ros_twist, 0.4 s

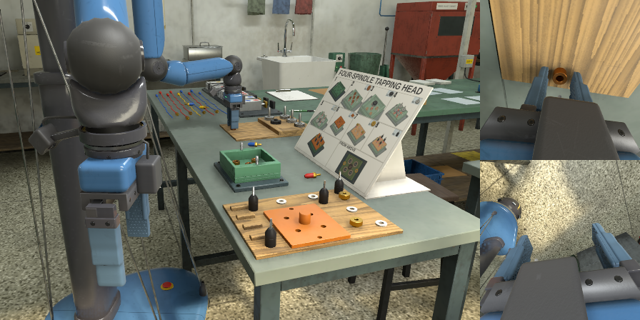R 258 -698 156, 0 0 -100, 0 -100 0, 94. L 318 411 30, 0 0 -100, 34 -94 0, 36. Base. Camera 412 -1112 415, -4 94 -33, 100 4 0

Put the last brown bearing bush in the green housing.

right_twist: {linear: {x: 0.000, y: 0.000, z: 0.000}, angular: {x: 0.00, y: 0.00, z: 0.00}}
right_gripper: {position: 0.094}
left_twist: {linear: {x: 0.000, y: 0.000, z: -0.001}, angular: {x: 0.00, y: 0.00, z: 0.00}}
left_gripper: {position: 0.000}
cmd_vel: {linear: {x: 0.000, y: 0.000}, angular: {z: 0.000}}
